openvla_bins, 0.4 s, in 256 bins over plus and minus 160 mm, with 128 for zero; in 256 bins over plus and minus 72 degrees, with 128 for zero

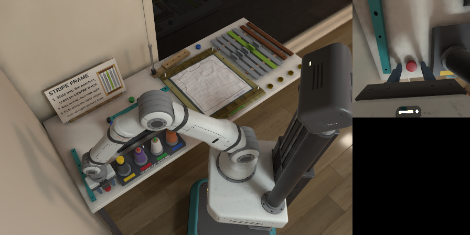R -295 293 1249, 4 58 82, 82 -49 30, 50. Base. Camera 1998, -4 -57 -82

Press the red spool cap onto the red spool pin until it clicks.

128 128 129 128 127 127 24 128 128 128
